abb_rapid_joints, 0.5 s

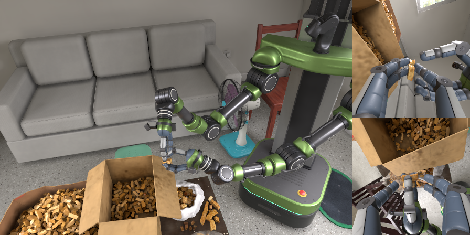R joints 24 58 90 44 -99 156, 710 -375 321, 27 19 -94, -84 -43 -33, 52, tips 0 -35 145, 12 34 146, -12 34 147. L joints -34 53 49 124 -42 49, 723 -367 297, 49 -87 -10, -24 -25 94, 5, tips 0 12 145, 12 -11 146, -12 -10 145. Torso joints 121. Camera 1285 126 1078, -63 -48 -60, -58 81 -5
T_ROB_R: MoveAbsJ [24.0,57.6,89.6,44.3,-98.7,156.5], vmax, fine, tool0;
T_ROB_R: g_MoveTo 51.8;
T_ROB_R: Set_thumb [0.0,-35.0,145.4];
T_ROB_R: Set_index [11.5,34.1,146.3];
T_ROB_R: Set_middle [-11.5,33.9,146.8];
T_ROB_L: MoveAbsJ [-34.4,53.1,49.3,124.3,-42.2,48.7], vmax, fine, tool0;
T_ROB_L: g_MoveTo 5.3;
T_ROB_L: Set_thumb [0.0,11.8,144.8];
T_ROB_L: Set_index [11.5,-11.1,145.7];
T_ROB_L: Set_middle [-11.5,-10.1,145.4];
Set_torso [121.3];

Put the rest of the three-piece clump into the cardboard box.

T_ROB_R: MoveAbsJ [23.6,55.6,89.6,44.3,-96.7,155.4], vmax, fine, tool0;
T_ROB_R: g_MoveTo 52.1;
T_ROB_R: Set_thumb [0.0,-35.3,145.4];
T_ROB_R: Set_index [11.5,34.3,146.3];
T_ROB_R: Set_middle [-11.5,34.0,146.8];
T_ROB_L: MoveAbsJ [-34.4,53.1,49.4,124.3,-42.2,48.8], vmax, fine, tool0;
T_ROB_L: g_MoveTo 0.0;
T_ROB_L: Set_thumb [0.0,-10.1,133.8];
T_ROB_L: Set_index [11.5,8.0,136.6];
T_ROB_L: Set_middle [-11.5,8.4,135.8];
